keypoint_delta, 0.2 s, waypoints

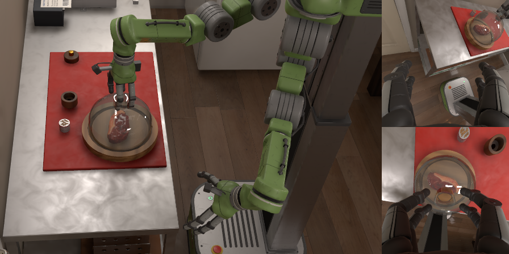R -91 1236 1280, -5 100 -2, -34 0 94, 58, tips 18 -37 146, 18 37 146, -18 37 146, -18 -37 146. L 149 1245 909, -55 73 40, 22 -33 92, 126, tips 18 74 147, 18 -74 147, -18 -74 147, -18 74 147. Base. Camera 1414, 7 72 69, 99 -10 0

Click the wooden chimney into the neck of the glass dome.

R501478503496500488491499507t500496500i500504500m500505500r500496500 L500500500500500500500500500 B500500500
